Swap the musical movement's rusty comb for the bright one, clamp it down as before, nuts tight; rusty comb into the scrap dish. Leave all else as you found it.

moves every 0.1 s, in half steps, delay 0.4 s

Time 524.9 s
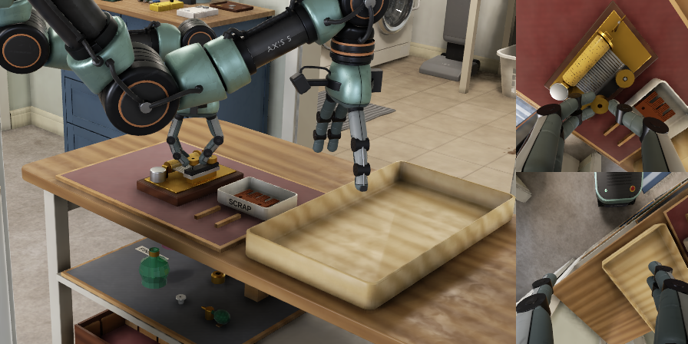C521 R531609536500600500474499597126t500425646i512574647m488574647e456578516 L472652645500600500600500499017t500516645i512483646m488483647e392591625

L496510503t500488496i500510497m500511496
L496508501t500489496i500509497m500510496
L496504501500508500500
L496504501500546500500t500490496
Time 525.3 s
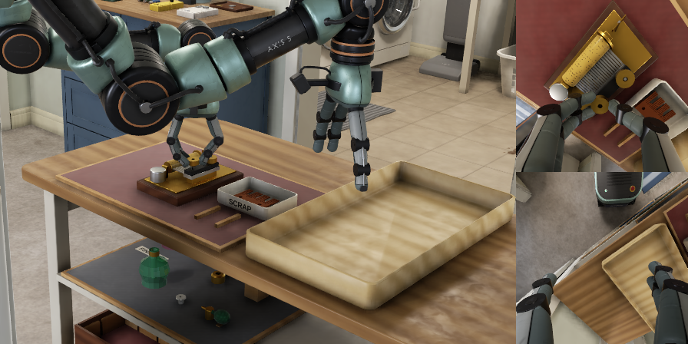C521 R531609536500600500474499597126t500425646i512574647m488574647e456578516 L472652645500600500600500499017t500517645i512483646m488483647e392591625

L496504501500586500500i500509497m500509497
L496504501500604500500
L496504501500608500500
L496504501500608500500
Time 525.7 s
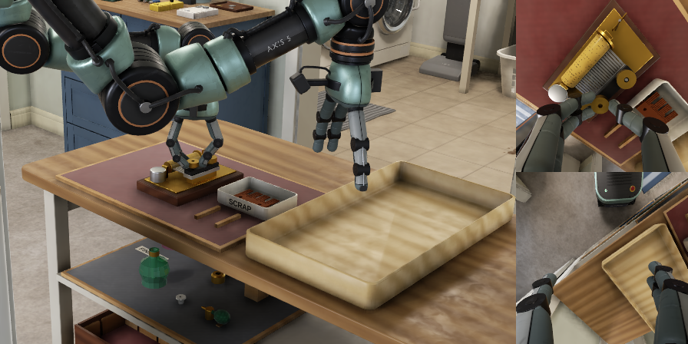C521 R531609536500600500474499597126t500425646i512574647m488574647e456578516 L471653645500600500600500492017t500517645i512483646m488484646e392591624

L496502501500610500500i500508497m500508497
L496502501498612500500
L496504503498610500500
L494504503500610498500
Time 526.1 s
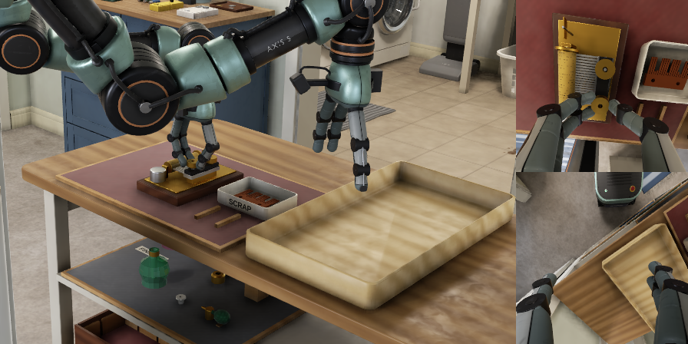C521 R531609536500600500474499597126t500425646i512574647m488574647e456578516 L471653645499600500573501431017t500517645i512483646m488483646e392591624

L494502503500610498500
L496502503500610500500
L496504503500608500500
L496502503500610500500
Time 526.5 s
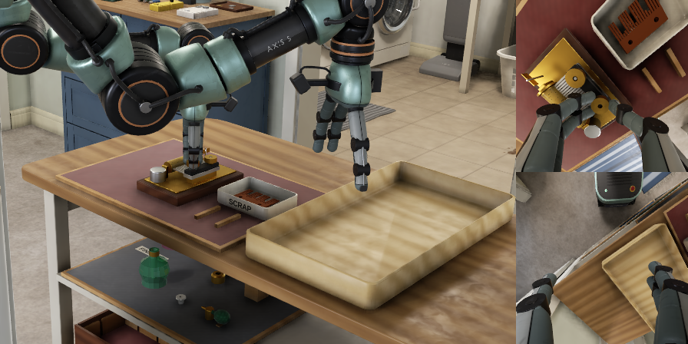C521 R531609536500600500474500597126t500425646i512574647m488574647e456578516 L471653645499600500498500400017t500517645i512483646m488483646e392591624

L497502505500610500500
L497504505498612500500
L497502505498610500500
L498502502500610500500
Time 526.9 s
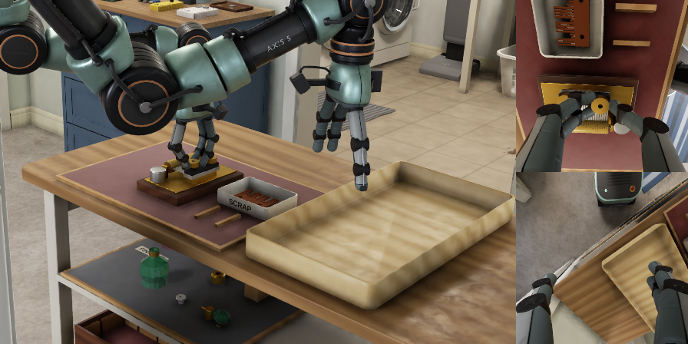C521 R531609536500600500474499597126t500425646i512574647m488574647e456578516 L470653645500600501425500434017t500517645i512483646m488483646e391591624

L498504502500610500500
L498502502500610500500
L498502502500610500500
L498504502500610500500
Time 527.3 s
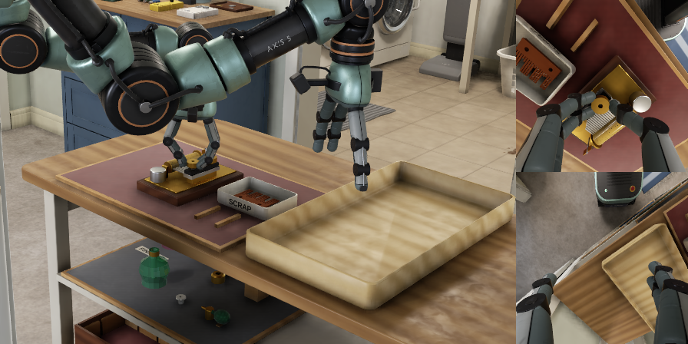C521 R531609536500600500474499597126t500425646i512574647m488574647e456578516 L470653645500600500402500519017t500517645i512483646m488484646e391591625

L498502502500608500500
L498502502500610500500
L498504502498608500500
L498502502498608500500
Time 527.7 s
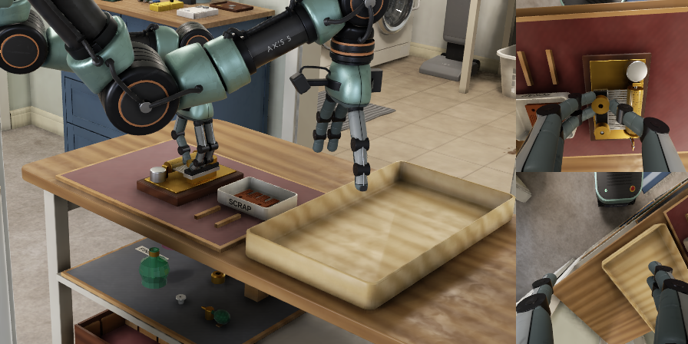C521 R531609536500600500474500597126t500425646i512574647m488574647e456578516 L471653646500600500440499580017t500518645i512483646m488484646e391591625

L498502502500610500500
L498504500500610500500
L498502500500604500500
L498502500500566500500
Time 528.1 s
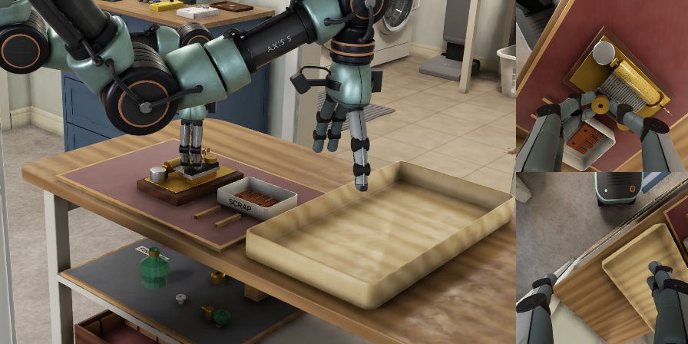C521 R531609536500600500474499597126t500425646i512574647m488574647e456578516 L471653646500600500518500598017t500518645i512483646m488484646e391591625

hold
hold
L496502503500500498500
hold
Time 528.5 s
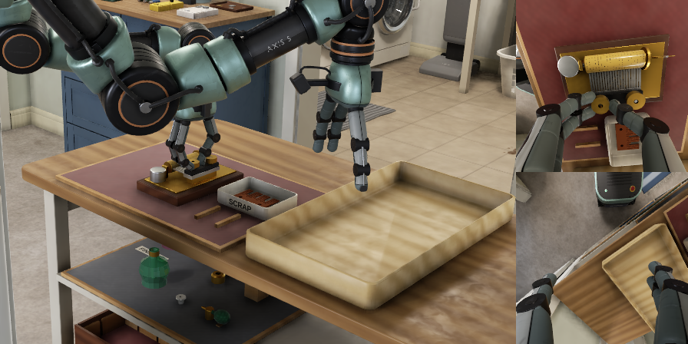C521 R531609536500600500474499597126t500425646i512574647m488574647e456578516 L471653645499600500583500556017t500517645i512483646m488484646e392591624

hold
Lt500492497i500506498m500505498
L496502503500492500500t500497499i500502499m500502499
L496502503500452500500t500501500i500499500m500499500
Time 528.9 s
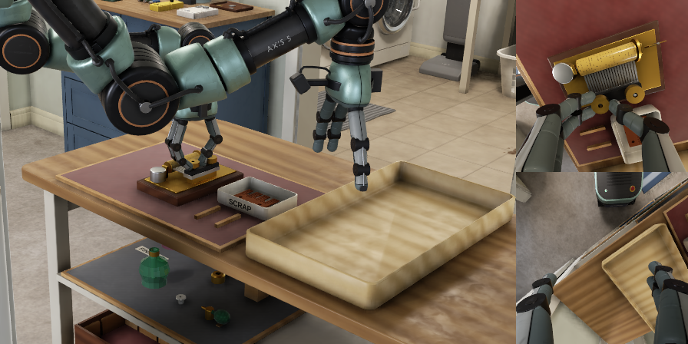C521 R531609536500600500474499597126t500425646i512574647m488574647e456578516 L471653645500600500588500547017t500517645i512483646m488484646e392591624

L496502503500412500500t500502500i500498500m500498500
L494502503500392500500t500503500i500497500m500497500
L494502503500390500500t500503500
L494502503500392500500i500498500m500499500
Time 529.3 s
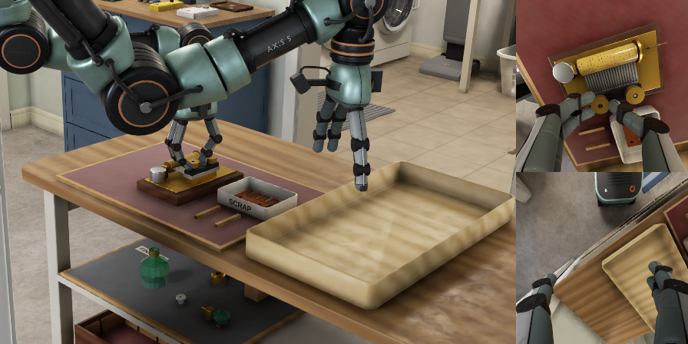C521 R531609536500600500474499597126t500425646i512574647m488574647e456578516 L471653645500600500585500552018t500518645i512482646m488483646e392591624

L494502503500390500500t500502500i500499500m500499500
L494502503500388500500
L493502503500388498500m500499500
L494502501500388498500i500499500
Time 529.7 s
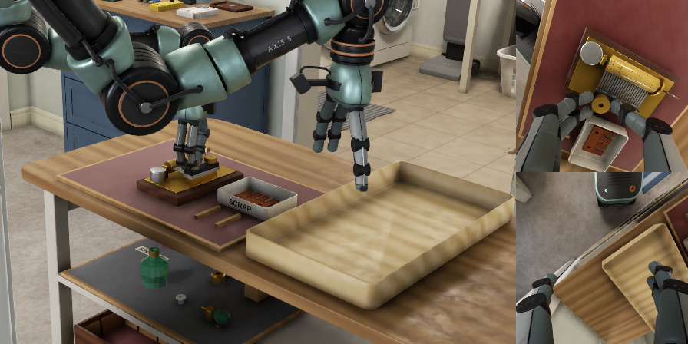C521 R531609536500600500474499597126t500425646i512574647m488574647e456578516 L471653645499600500523500597024t500521645i512480646m488480646e392591624

L496502501500390500500m500499500
L496500501500388500500
L496502501500390500500
L496502501500390500500
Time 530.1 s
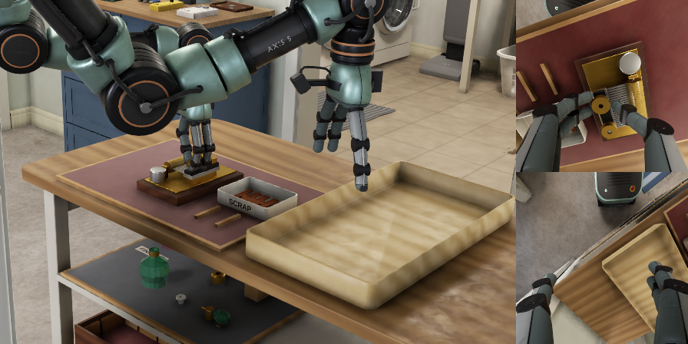C521 R531609536500600500474499597126t500425646i512574647m488574647e456578516 L471653646500600500443500582027t500523645i512479646m488479646e391591625

L496502501500390500500
L496502501502392500500
L496502501502390500500
L498500500500388498500
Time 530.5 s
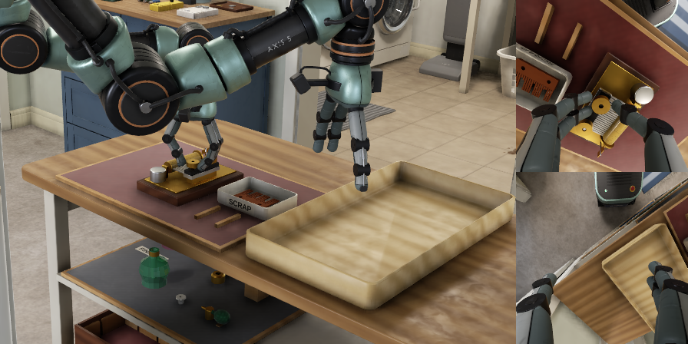C521 R531609536500600500474499597126t500425646i512574647m488574647e456578516 L471653645499600500401499512027t500523645i512478646m488479646e391591625

L498502500500388498500
L498502500500390500500
L498502500500390500500
L498502502500390500500
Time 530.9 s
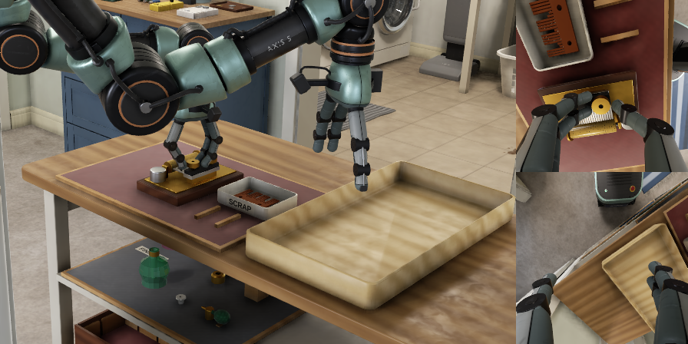C521 R531609536500600500474499597126t500425646i512574647m488574647e456578516 L471653645499600501424500435027t500523645i512478646m488478646e391591624

L498502502500390500500
L499502504502388500500
L497502505502390500500
L496502503500390498500
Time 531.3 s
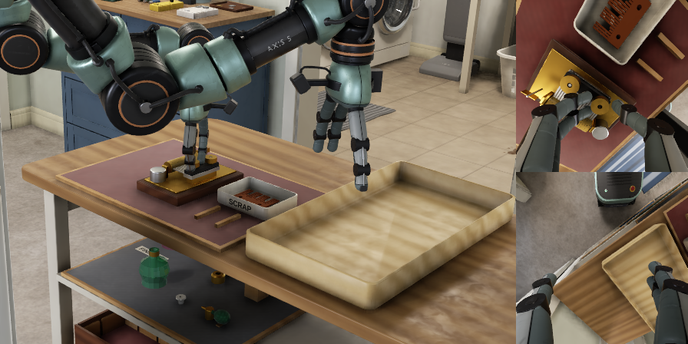C521 R531609536500600500474499597126t500425646i512574647m488574647e456578516 L471653644499600500496500400027t500523645i512478646m488478646e391591624

L496502503500388498500
L497502505500390500500
L497500505500398500500
L497500505500436500500
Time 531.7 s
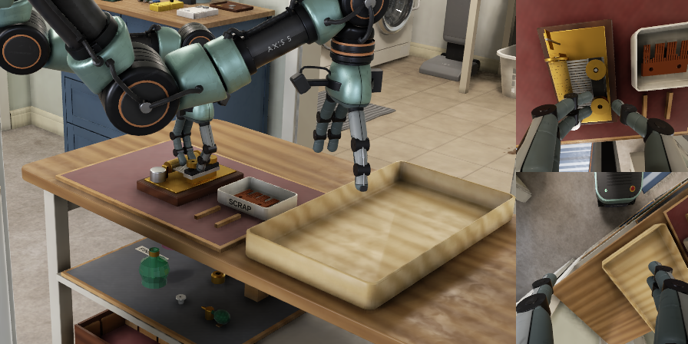C521 R531609536500600500474499597126t500425646i512574647m488574647e456578516 L471653645499600500572501430027t500523645i512478646m488478646e392591624

L496502503
hold
hold
Lt500495500i500504500m500504500
